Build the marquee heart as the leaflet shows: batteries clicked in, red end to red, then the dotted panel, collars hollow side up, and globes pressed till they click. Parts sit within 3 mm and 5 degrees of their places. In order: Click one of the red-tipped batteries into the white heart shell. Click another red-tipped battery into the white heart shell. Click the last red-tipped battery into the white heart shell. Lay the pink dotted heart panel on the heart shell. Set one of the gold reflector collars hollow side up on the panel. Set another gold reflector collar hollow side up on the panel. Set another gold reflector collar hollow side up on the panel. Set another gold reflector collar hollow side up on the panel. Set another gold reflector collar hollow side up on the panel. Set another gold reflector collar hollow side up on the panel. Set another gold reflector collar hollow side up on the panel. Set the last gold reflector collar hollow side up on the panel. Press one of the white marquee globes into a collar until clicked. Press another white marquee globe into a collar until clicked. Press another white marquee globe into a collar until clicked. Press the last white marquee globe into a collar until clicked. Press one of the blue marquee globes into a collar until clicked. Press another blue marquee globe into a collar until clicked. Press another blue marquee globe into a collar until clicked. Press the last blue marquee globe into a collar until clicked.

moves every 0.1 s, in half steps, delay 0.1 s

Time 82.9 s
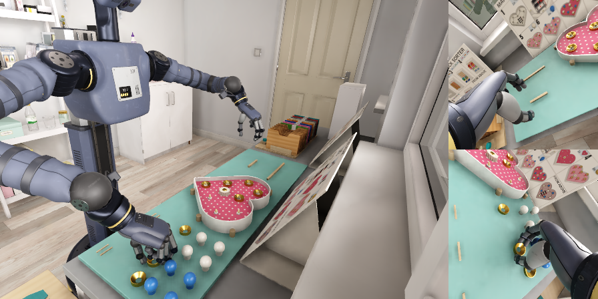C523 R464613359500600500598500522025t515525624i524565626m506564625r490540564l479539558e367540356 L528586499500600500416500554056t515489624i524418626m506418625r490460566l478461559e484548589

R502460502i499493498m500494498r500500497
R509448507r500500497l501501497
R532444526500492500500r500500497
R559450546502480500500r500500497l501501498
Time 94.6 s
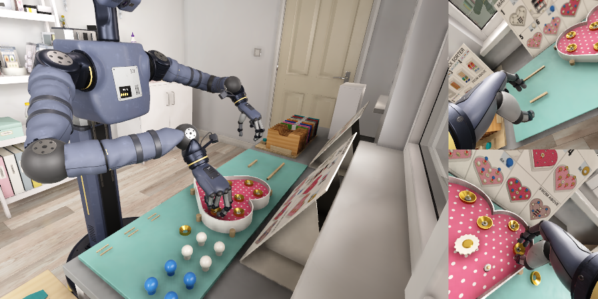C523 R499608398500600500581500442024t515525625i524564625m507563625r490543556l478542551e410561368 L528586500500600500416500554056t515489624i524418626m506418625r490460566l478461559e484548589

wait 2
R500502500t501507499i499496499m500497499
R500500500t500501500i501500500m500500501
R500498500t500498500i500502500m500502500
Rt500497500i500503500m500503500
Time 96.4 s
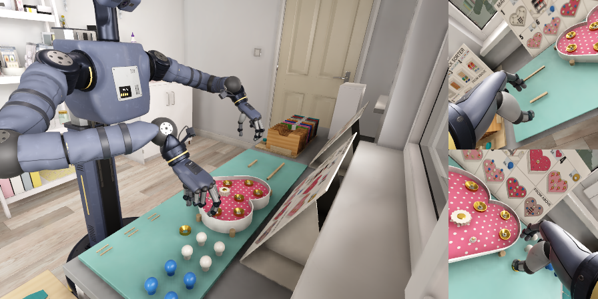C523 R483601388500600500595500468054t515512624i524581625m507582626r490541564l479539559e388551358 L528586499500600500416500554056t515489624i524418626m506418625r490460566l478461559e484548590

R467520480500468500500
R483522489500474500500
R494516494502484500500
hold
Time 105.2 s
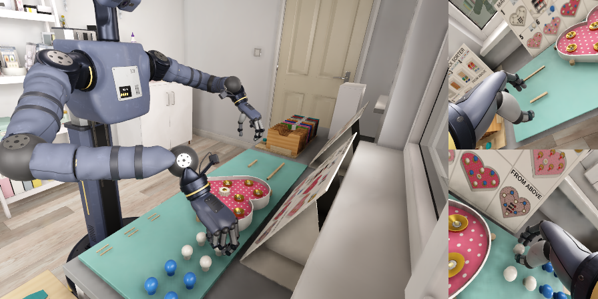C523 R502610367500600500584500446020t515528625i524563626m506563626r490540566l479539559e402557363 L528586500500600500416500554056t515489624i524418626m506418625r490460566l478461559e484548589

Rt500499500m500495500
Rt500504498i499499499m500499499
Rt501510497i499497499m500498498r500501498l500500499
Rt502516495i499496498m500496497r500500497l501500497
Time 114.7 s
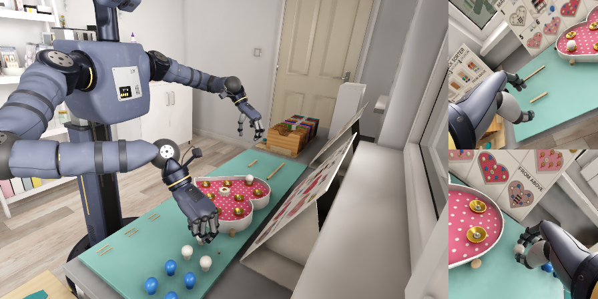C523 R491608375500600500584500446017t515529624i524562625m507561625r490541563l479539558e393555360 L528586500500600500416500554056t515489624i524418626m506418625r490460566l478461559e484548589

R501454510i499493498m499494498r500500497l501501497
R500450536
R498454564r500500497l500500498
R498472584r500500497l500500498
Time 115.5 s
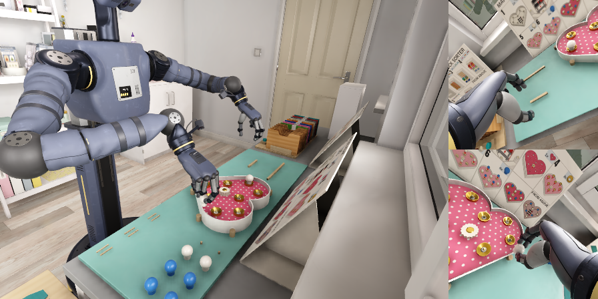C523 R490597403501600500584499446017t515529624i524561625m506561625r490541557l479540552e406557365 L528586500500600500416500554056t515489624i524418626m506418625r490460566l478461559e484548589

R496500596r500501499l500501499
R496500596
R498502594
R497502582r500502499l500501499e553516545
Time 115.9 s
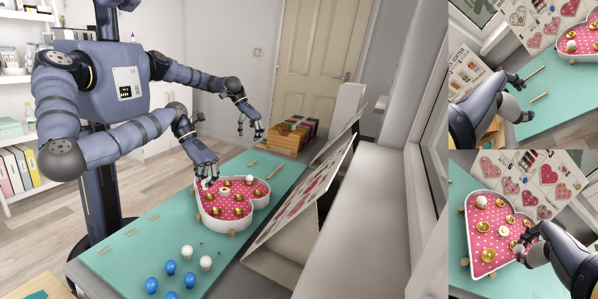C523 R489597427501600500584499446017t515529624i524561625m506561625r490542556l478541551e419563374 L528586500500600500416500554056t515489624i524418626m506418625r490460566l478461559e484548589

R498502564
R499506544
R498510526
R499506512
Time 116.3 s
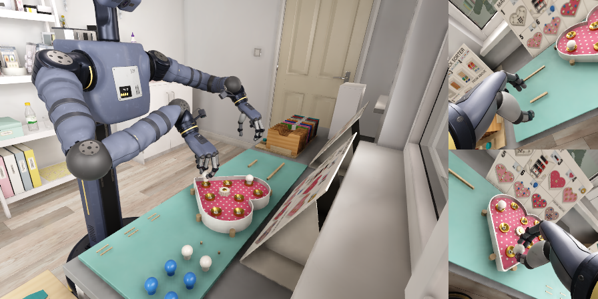C523 R488598435501600500584499446017t515529624i524561625m506561625r490543556l478542551e425565381 L528586500500600500416500554056t515489624i524418626m506418625r490460566l478461559e484548589

hold
hold
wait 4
R500508500498500500500t501518495i498490497m500491496r500500501
R500518498496500498500t502524492i498487496m500488495
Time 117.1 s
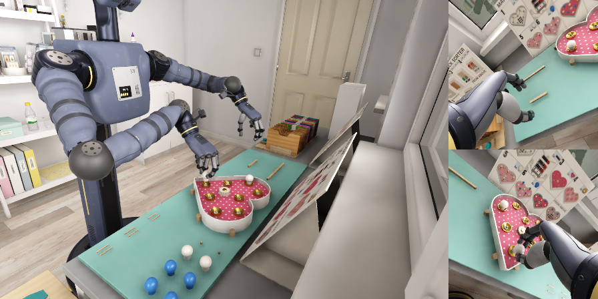C523 R489599436500600500584499446017t515529624i524561625m506560625r490543556l478542551e425566381 L528586500500600500416500554056t515489624i524418626m506418625r490460566l478461559e484548589

R500520498
R500520500t502525491i498487495m500487494
R500520500r500500499
R500520500
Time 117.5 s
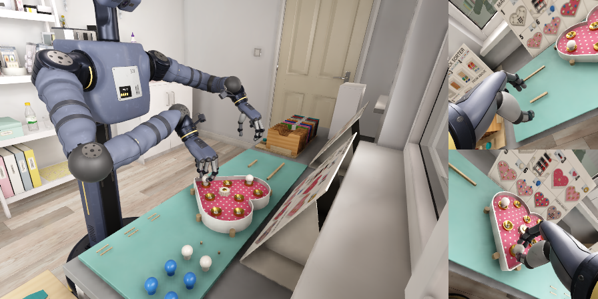C523 R489602435502600498584498446016t514529624i524560625m507560625r490543556l478542551e424567382 L528586500500600500416500554056t515489624i524418626m506418625r490460566l478461559e484548589

R498528500
R498532500
R498532500
R498530500500500504500
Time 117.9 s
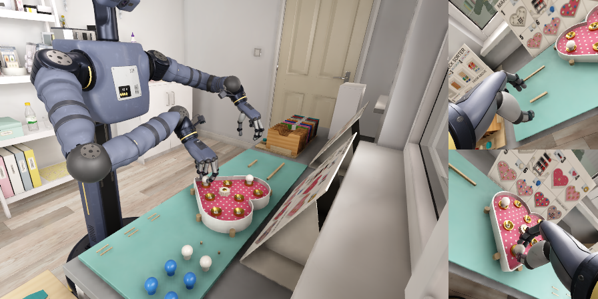C523 R489603435503600498584496446016t514529624i524560625m507560625r490543556l478542551e424568382 L528586500500600500416500554056t515489624i524418626m506418625r490460566l478461559e484548589

R498520500
R498512498
hold
R498512500
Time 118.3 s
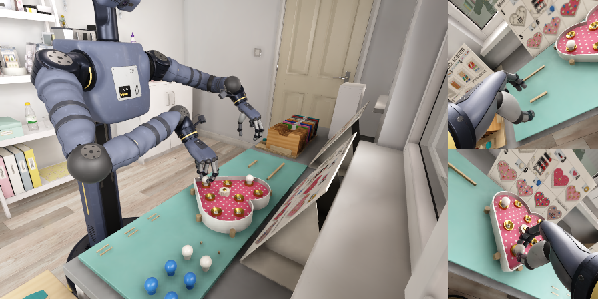C523 R489603435502600498584498446016t514529624i524560625m507560625r490543556l478542551e424568382 L528586500500600500416500554056t515489624i524418626m506418625r490460566l478461559e484548589

hold
hold
R498506500t503519494i498491497m499490496
R498502500t501507499i499497499m499497499e504492498
R500500500t500499500i500501500m500501500
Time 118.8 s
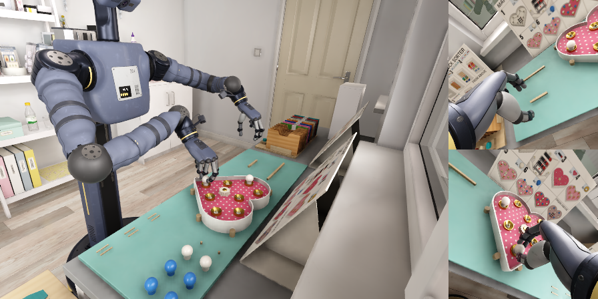C523 R489603435501600498584498446016t514529624i524560625m507561625r490543556l478542551e424567382 L528586500500600500416500554056t515489624i524418626m506418625r490460566l478461559e484548590

Rt500498500i500502500m500502500
Rt500497500i500503500m501503500
R498498500t500496500i500504500m501504500
R500488500t501488500i500514500m500515500r500498504l500498503
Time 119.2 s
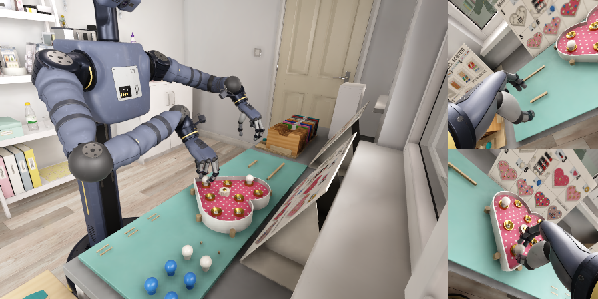C523 R489603435501600498584498446022t513526624i525563625m507563625r490543556l478542551e424567382 L528586500500600500416500554056t515489624i524418626m506418625r490460566l478461559e484548589

R500478496i499515500m499515500r500499503l500499503
R501472478i499511500r500498507l501498506
R503472454m499504500r500499504l501499503
R505482426r500500504
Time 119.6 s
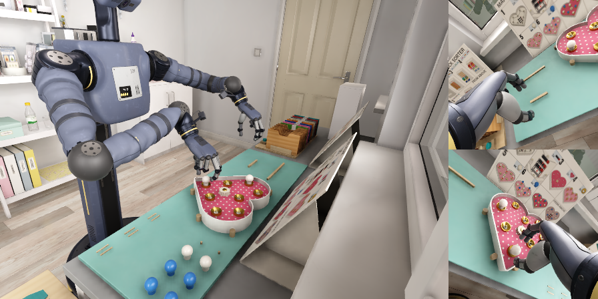C523 R489598432501600498584498446047t514516624i524578625m507578625r490541561l478540555e423564378 L528586500500600500416500554056t515489624i524418626m506418625r490460566l478461559e484548589

R506494403r500500502l500500502
R505500393r500500502e436470446
R507500391r500500502
R507500391502500500500r500500502l500500502
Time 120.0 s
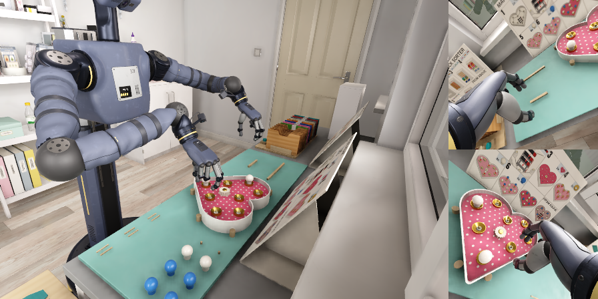C523 R490596411501600498584498446048t514515624i524578625m506579625r490541564l478540558e410558367 L528586499500600500416500554056t515489624i524418626m506418625r490460566l478461559e484548590

R505500393r500499501
R507500393r500499501
R507500391500500500500l501499501
R507500391e463472480
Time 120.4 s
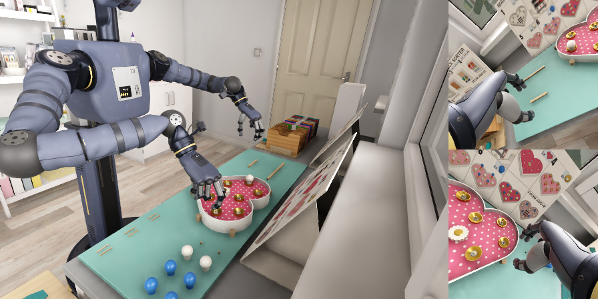C523 R492597384500600499584499446048t514515624i524578625m506579625r490540566l478539559e399553361 L528586500500600500416500554056t515489624i524418626m506418625r490460566l478461559e484548590

R507500393502500500500
R507502393
R505508399
R503522430500502500500
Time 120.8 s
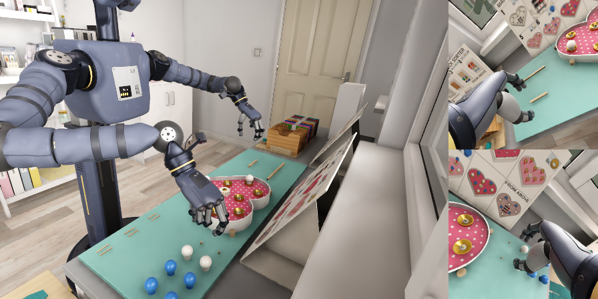C523 R494597361500600500584500446048t514515624i524578625m506579625r490540566l479539560e393549358 L528586500500600500416500554056t515489624i524418626m506418625r490460566l478461559e484548590

R502532464
R501524490
R500508498
hold
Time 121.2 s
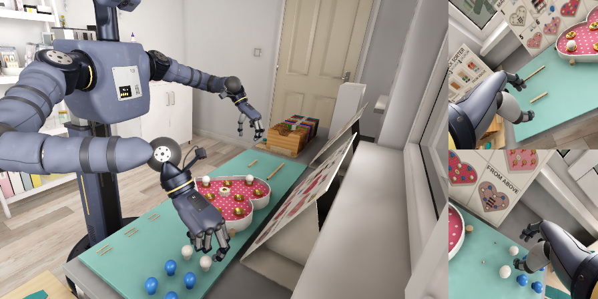C523 R494602356500600500584501446048t514515624i524578625m506579625r490540566l479539560e393550359 L528586500500600500416500554056t515489624i524418626m506418625r490460566l478461559e484548589

hold
hold
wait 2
R502514500t501505500i500495500m500495500
R502530498
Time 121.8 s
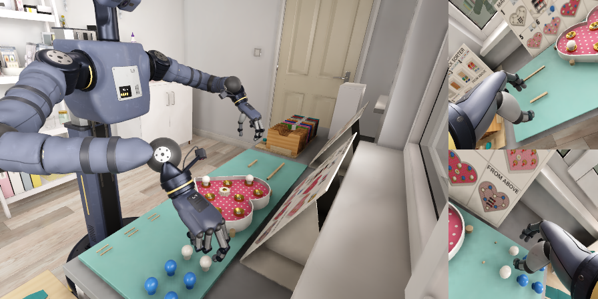C523 R494604356500600500584500446044t515517624i524576625m506576625r490540566l479539560e393551359 L528586500500600500416500554056t515489624i524418626m506418625r490460566l478461559e484548589

R502534498m500495500
R502530498t500504500i500496500m500495500
R500520500i500496500m500495500
R500512500t500503500i500496500m500495500
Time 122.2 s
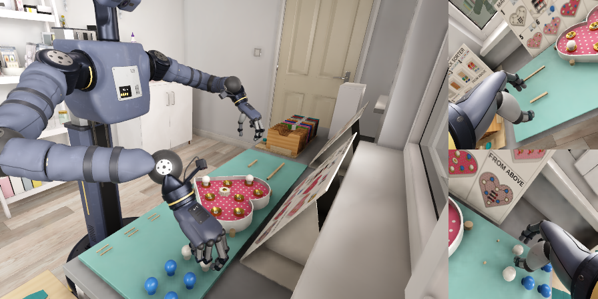C523 R495610356500600500584500446034t515521624i524570625m506570625r490540566l479539560e394553360 L528586500500600500416500554056t515489624i524418626m506418625r490460566l478461559e484548589

Rt500503500i500496500m500495500
Rt500503500i500496500m500495500
Rt500503500i500496500m500495500
Rt500503500i500496500m500495500
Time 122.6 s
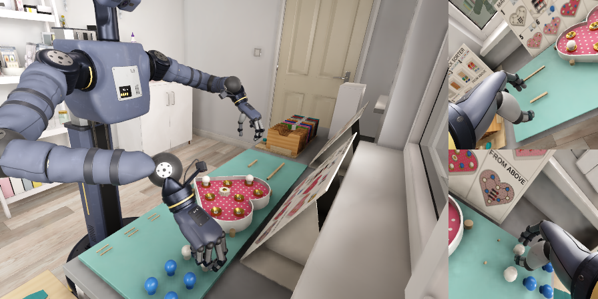C523 R495610356500600500584500446026t515524624i524566625m506565625r490540566l479539560e394553360 L528586500500600500416500554056t515489624i524418626m506418625r490460566l478461559e484548589

Rt500504500i500496500m500495500
Ri500496500m500495500
Rt500504500i500496500m500495499
Rt499499500i500496500m500500499
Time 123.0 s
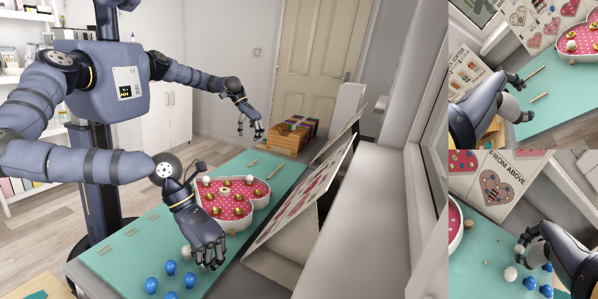C523 R495610356500600500584500446019t515526624i524561625m506560626r490540566l479539560e394553360 L528586500500600500416500554056t515489624i524418626m506418625r490460566l478461559e484548589

R500492502i500496500
R500480502500498500500t500504499i500499500m500497499
R500464504t501510498i499498499m500495499r500500498l500501498
R503452512t501511498i499498499m500494499r500500497l501500497
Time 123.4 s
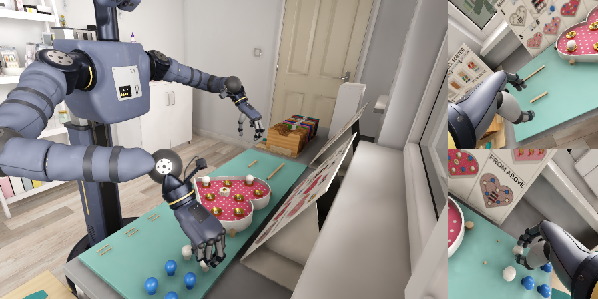C523 R495606356500600500584500446014t515529624i524559625m506558625r490540566l479539559e394552359 L528586500500600500416500554056t515489624i524418626m506418625r490460566l478461559e484548589

R514450537t500501501i500497501m500498501r499500500l500500501e518482497
R524456567t499500502i501497501m500497501r500500502l500500501
R532474588t499500502i501496501m500497501
R534492596t500504500i500494499m500495500
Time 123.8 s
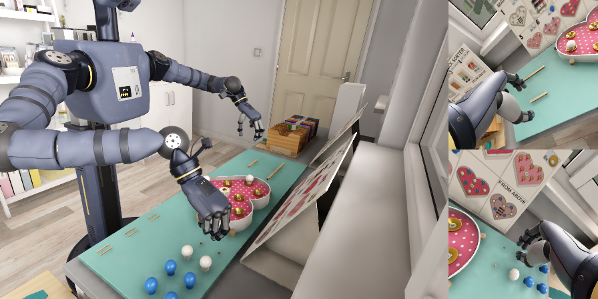C523 R499597369500600500584500446007t515533625i524555626m506554625r490540566l479539559e400551360 L528586500500600500416500554056t515489624i524418626m506418625r490460566l478461559e484548589

R535500598t500507500
R534500596t500506500
R535500598t500505500i500499500e562514534
R535500598t500502499e565510538
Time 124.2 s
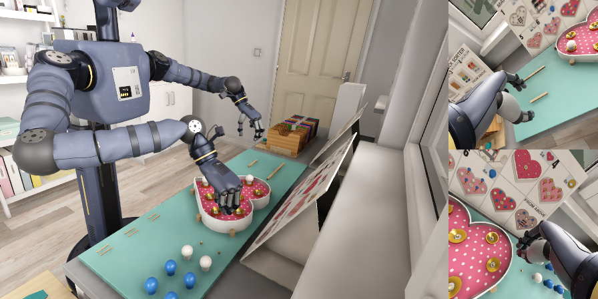C523 R508597393500600500584500446000t515540625i524551625m506551625r490540566l479539559e413555367 L528586499500600500416500554056t515489624i524418626m506418625r490460566l478461559e484548589

R535500598t500507497i499497499m500497498r500500499e565512544
R532500594t501511496i498494498m499495497r500500497l500500497e563512548
R527502582t501513496i498494498m499494497l501500497e553512545
R522502565t500504499i500498499m500498499r500500497e543508537
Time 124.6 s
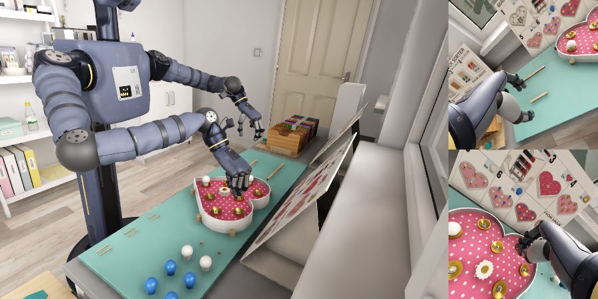C523 R514597411500600500584500446000t515542624i523550625m506549624r491540564l479539557e427557377 L528586500500600500416500554056t515489624i524418626m506418625r490460566l478461559e484548589

R515506545t500502500m500499500r500500497l501501498e528506526
R510508527i500498499l500500498
R505506512r499501498l500501498
Rt501503499
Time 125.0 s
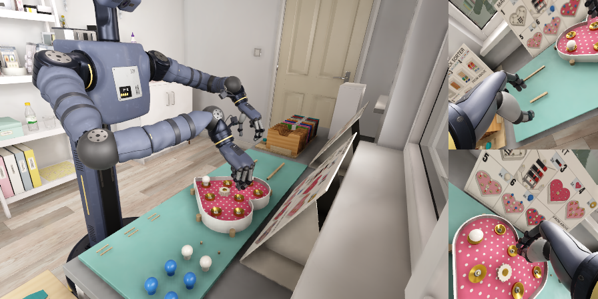C523 R516598418500600500584500446000t515541624i524550625m506550625r490540561l479540555e431558382 L528586500500600500416500554056t515489624i524418626m506418625r490460566l478461559e484548589

hold
hold
Rl500500501
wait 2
R493500482t500501499i500501500m500501499
R485502459t500490501i501511502m501512501r500500502l500500501
R475502431t500478500i501520501m501522501r500499503l500500502
